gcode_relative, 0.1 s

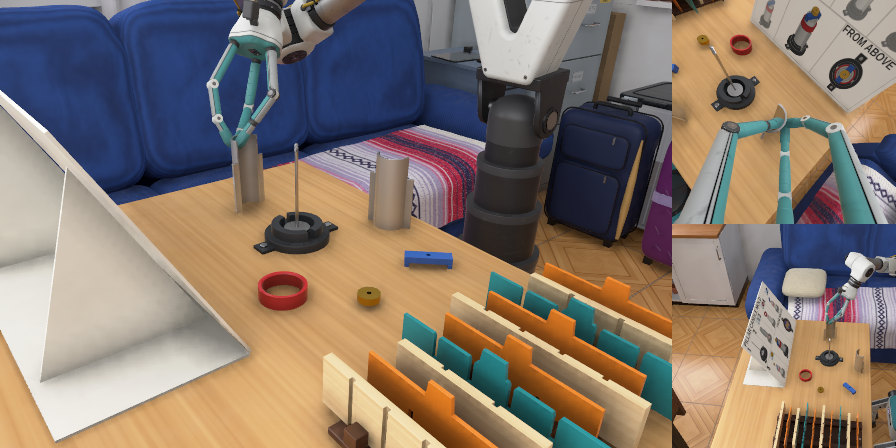R 491 -175 107, 49 32 -81, 33 -93 -17, 0, tips 0 -6 200, 5 4 199, -5 5 199. Camera 946 563 391, -60 -67 -44, -75 66 2

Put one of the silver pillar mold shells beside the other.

G91 G1 X-8.3 Y9.8 Z12.7 A-0.2 B0.1 C-4.7 S0.0
